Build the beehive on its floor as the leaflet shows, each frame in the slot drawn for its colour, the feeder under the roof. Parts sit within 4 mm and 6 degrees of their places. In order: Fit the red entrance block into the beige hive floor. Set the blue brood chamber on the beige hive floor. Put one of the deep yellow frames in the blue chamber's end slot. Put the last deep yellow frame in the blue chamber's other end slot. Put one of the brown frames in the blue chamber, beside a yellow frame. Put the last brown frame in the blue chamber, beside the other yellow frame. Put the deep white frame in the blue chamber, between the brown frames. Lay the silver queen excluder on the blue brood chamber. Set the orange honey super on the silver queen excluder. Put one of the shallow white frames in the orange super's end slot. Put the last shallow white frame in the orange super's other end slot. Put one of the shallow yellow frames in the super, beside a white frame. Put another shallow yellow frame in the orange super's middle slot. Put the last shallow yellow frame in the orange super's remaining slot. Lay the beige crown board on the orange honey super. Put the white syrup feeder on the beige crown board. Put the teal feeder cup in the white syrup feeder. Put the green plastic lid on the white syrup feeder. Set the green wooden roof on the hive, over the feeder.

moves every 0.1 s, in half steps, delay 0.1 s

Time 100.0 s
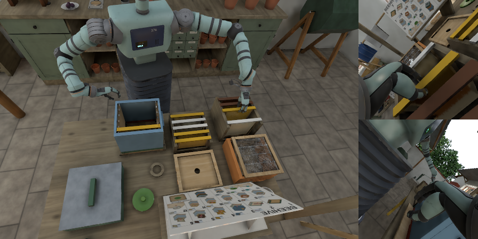C556 R420705427546588511585452521030t512517605i518560605m504560606e343673477 L605701411499600500484500599017t513476605i518446606m503446606e593634503

Lt501492498i499508498m501502499
Lt501486496i499512497m501504498
Lt501484495i499513496m500505498
L499488501t501483495i499514496m500506498
L499472501
L499448501
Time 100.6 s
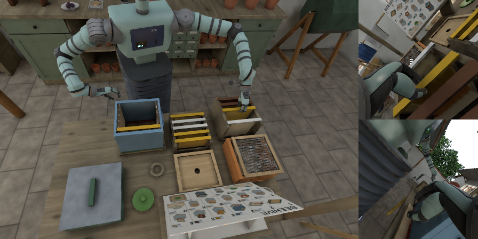C556 R420705428546588511585452521030t512517605i518560605m504560606e343673477 L605700411499600500484500599015t512475605i517448606m503447605e593634503

L499424501t502483494i500513495
L499406501
L499396501e500456506
L496390501e497452509
